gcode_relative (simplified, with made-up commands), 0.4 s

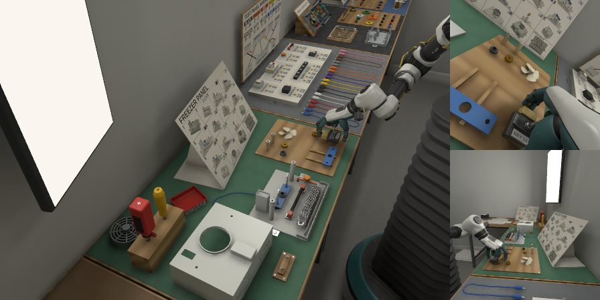R 234 -407 31, 0 1 -100, 50 -87 -1, 78, tips 15 0 124, 24 93 125, 6 93 125, -10 40 66, -22 40 60. Base. Camera 1183 322 927, -41 -65 -64, -83 55 -3

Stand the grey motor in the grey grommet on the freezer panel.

G91 G1 X1.8 Y-0.7 Z-0.6
